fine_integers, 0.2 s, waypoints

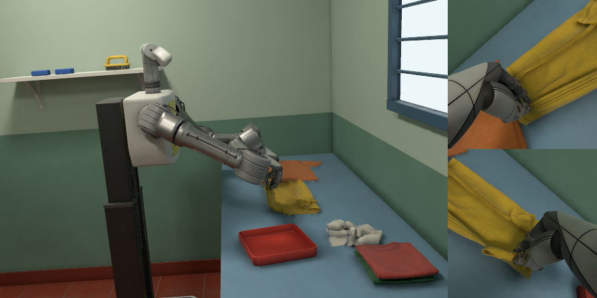R 511 12 899, -16 0 -99, 99 0 -16, 0, tips 17 42 136, 25 56 136, 6 56 135, -12 51 132. L 535 297 861, -15 1 -99, -99 1 15, 0, tips 18 -48 133, 25 -60 135, 7 -59 134, -11 -56 131. Base. Camera 336 -1795 1482, -1 98 -22, 100 -1 -7
51098,1250,89858,-21408,-21334,1669,0,1702,4209,13554,2477,5585,13623,573,5606,13507,-1159,5096,13157,53465,29745,86095,21376,-21502,-1741,0,1823,-4789,13266,2521,-6042,13511,682,-5930,13414,-1132,-5632,13143,0,0,0

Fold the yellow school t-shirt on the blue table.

52596,1193,90798,-21306,-21240,1959,0,1971,6435,12682,2276,4438,13098,563,5080,13257,-1160,5089,13156,54345,29635,86882,21260,-21394,-1886,0,1919,-5954,12855,2340,-5174,13208,661,-5715,13321,-1134,-5619,13141,5,-17,-6
